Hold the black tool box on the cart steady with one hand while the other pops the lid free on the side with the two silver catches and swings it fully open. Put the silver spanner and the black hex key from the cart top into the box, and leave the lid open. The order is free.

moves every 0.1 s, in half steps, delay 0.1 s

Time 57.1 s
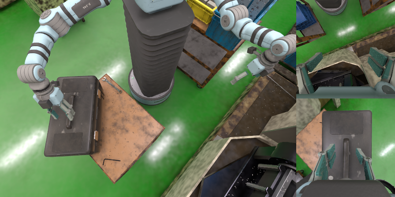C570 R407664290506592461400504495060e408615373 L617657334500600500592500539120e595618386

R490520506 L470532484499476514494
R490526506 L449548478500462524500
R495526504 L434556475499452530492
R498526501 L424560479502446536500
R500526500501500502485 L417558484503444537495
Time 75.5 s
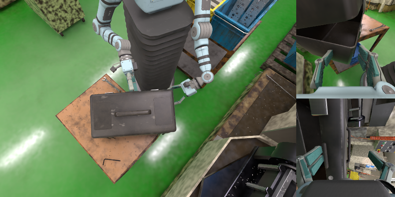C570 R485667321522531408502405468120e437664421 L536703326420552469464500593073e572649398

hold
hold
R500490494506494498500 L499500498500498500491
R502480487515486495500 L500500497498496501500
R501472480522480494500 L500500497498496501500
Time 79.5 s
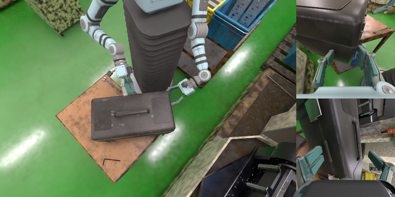C570 R478681323524544413488413452120e424656416 L534703325422551463457500590064e569653402

R498548494476508500500
R498538491482508497500
R499530490487506498500
R499522490492504499500
R500512494494502500500
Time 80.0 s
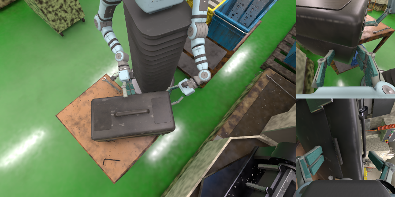C570 R478692321518527405485406470120e439663428 L534703325422551463457500590064e569653402

L497500500
hold
hold
hold
R499500493
R499500487
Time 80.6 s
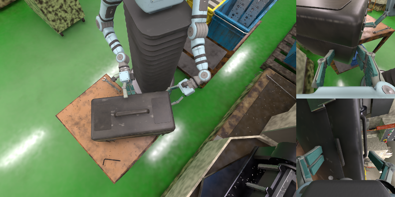C570 R478693321517525405484405472120e441664428 L534703325422551463457500590064e569653402

R499500490 L497500500
R499488493 L496500498
R498422486501502502500 L496500495
R502354477503502500500 L495500491500498500500
R509368477 L496500490500496500500
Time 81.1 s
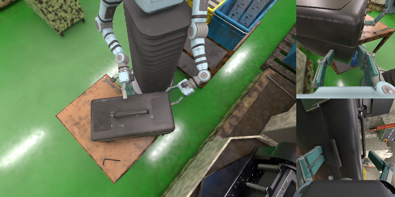C570 R477687318517526405485406471120e438664425 L533703325422551464457500591064e569652401

R509428477 L498500491
R506474482496500498500 L499500493500498500500
hold
hold
hold
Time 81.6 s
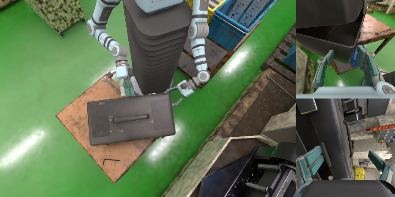C570 R478670314518528406485406469120e431661415 L533703323423551462455500589064e569651400

R502498496499496498500
R502496493500492497500
R502494493502486496500
R501494492503484495500 L499500498
R501494492503482495500
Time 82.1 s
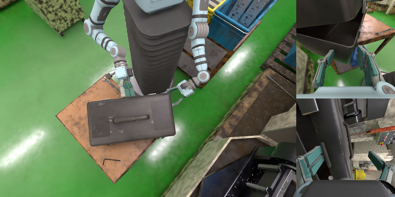C570 R478669313523528407485406468120e426658412 L533703323423551462455500589064e569651400

R503492492502482496500
R505490493500482500500 L499500498
R506488492500482503500
R508486493500482506500
R508484493498484510500
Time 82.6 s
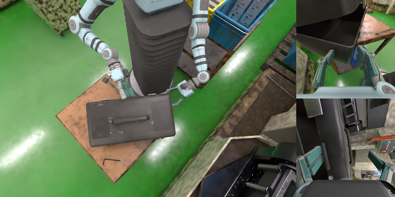C570 R479667311539529413489407464120e414647404 L532703322423551462455500590064e569650399

R508484493496486511500
R509484495495490512500 L499500498
R507484496495492512500
R507486496496496511500
R504492499498498507500
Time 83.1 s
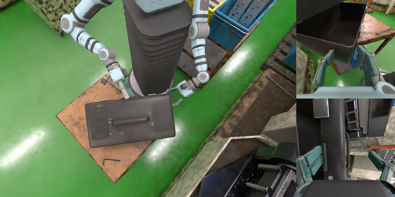C570 R481663310546531417502406466120e410640398 L532703322423551462455500590064e569649398

R503496500
hold
hold
R500490494502500499500
R501480486504502499500
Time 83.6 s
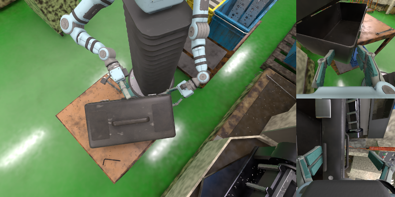C570 R482662310546532417505406466120e410640397 L532703322423551462455500589064e569649398

R503472479508502501500 L497498500
R503466473510502502500
R504462470510502502500
R504462468510504502500 L500500500500500500495
R505464464511504504500 L502500499
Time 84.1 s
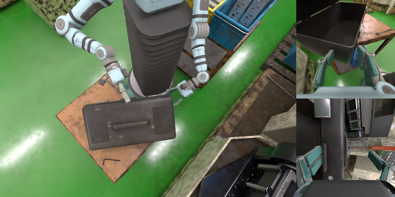C570 R482655304544540419506409458120e410635388 L532703322423551462455500589063e569650398

R506466461511504504500 L500500497
R506470455511504504500
R506474452513504502488
R506482455513506502500
R506488458511506504473
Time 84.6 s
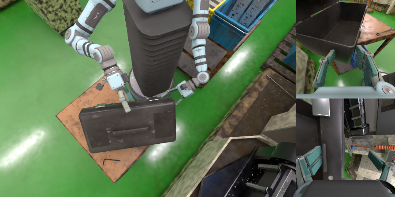C570 R483647293540551424507415447117e419640377 L532703321423551461455500589059e569649398

R504496462510506505500 L499500498
R502500466511508506481
R502504469511508506500
R502508475510508505478
R501510480507508505500
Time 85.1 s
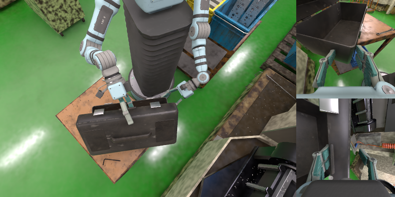C570 R484646284534561428509422438075e435646366 L532703321423551461455500589059e569648397

R501508486505506503500
hold
hold
hold
R501504483501502502500
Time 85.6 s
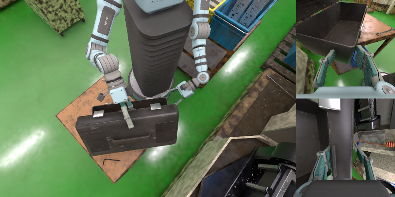C570 R485648282530564430508425435064e441647363 L532703321423551461455500589059e569648397

R505506464503502503500
R508502451504502505500
R508496445504504505500 L499500498
R509494437502506506500
R510496433502506506500
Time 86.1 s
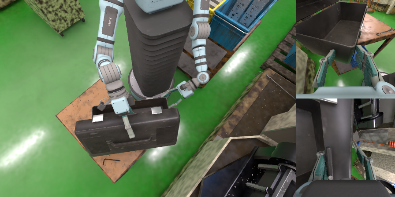C570 R486648271527567431509427432064e450645357 L532703321423551461455500589059e569648397

R511502430502506506500
R511506430500506506500
R510510436500506506500 L497498500
R508510442498508507500
R507512447
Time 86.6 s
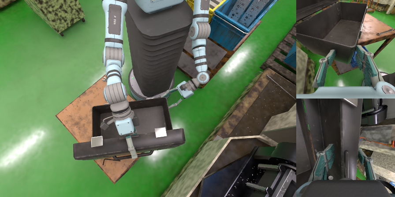C570 R489650254521570432510429430064e465636347 L532703321424552461455500589059e569648397

R505514454495506504500
R504512465
R502510472
R503508479497502503500 L496500501
R501506486
